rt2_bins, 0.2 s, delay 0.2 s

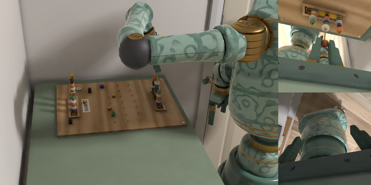R 228 -60 715, 0 0 -100, 0 -100 0, 110. L 391 187 987, -23 -25 -94, 73 -69 0, 17. Base. Camera -252 1215 1583, 49 -71 -50, -81 -59 3

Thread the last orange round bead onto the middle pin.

0 128 128 128 128 128 128 0 128 128 114 128 129 130 255 128 128 128
